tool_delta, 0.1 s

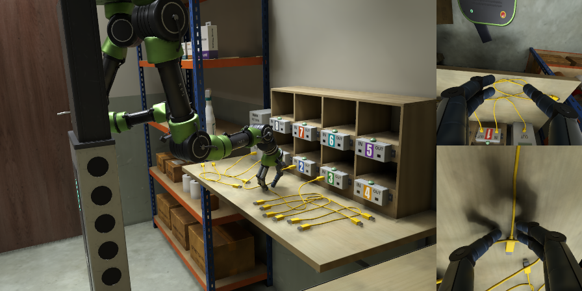R 179 524 1471, -11 99 10, -87 -4 -49, 24, tips 0 -21 145, 12 19 147, -12 20 147. L -155 425 1596, 25 96 11, -42 0 91, 46, tips 0 32 145, 12 -32 146, -12 -31 146. Base. Camera 1402, -1 23 97, 100 5 0

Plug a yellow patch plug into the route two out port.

R500500500500500500501t500499500i500500500m500498499 L500500500500500500501t500501500m500500500 B500500500
